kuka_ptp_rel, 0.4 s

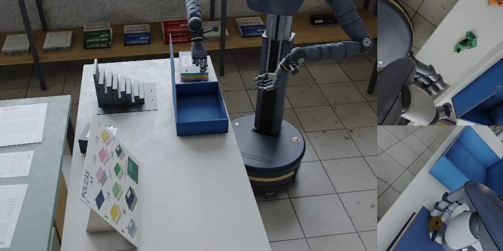R joints -41 51 0 127 43 -39 -9, 293 -278 867, 0 0 -100, 82 57 0, 17, tips 13 28 125, 25 60 126, 6 61 125, -10 42 57, -22 41 51. L joints 8 42 -47 118 49 -52 157, 389 41 915, 33 -92 -21, 7 -20 98, 24, tips 15 -28 124, 21 -66 125, 4 -66 125, -12 -67 122, -28 -69 109. Torso joints 821. Base. Camera 2092 494 2046, -71 -34 -62, -42 91 -2

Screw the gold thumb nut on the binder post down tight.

R: PTP_REL {A1 0.38, A2 -28.54, A3 3.81, A4 5.28, A5 -30.06, A6 -14.29, A7 20.21}
R: GRIP(2.5)
L: PTP_REL {A1 0.02, A2 -0.12, A3 -0.05, A4 -0.03, A5 -0.16, A6 -0.09, A7 0.08}
L: GRIP(24.0)
